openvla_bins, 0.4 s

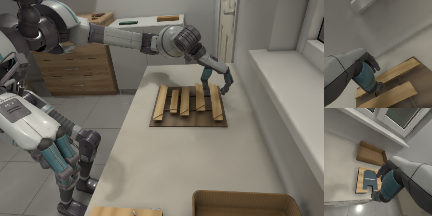R -213 120 436, 8 83 55, 85 23 -47, 54, tips 21 20 153, 30 95 155, 6 96 155. L 232 -77 938, 9 82 56, -99 2 14, 44, tips 22 -25 153, 30 -90 154, 6 -90 154. Camera 548, -9 -83 -55

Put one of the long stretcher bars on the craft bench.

128 128 128 128 128 128 116 128 128 128 128 128 128 128 128 128 130 143 138 128 130 128 93 128 128 128 128 128 128 128 128 128
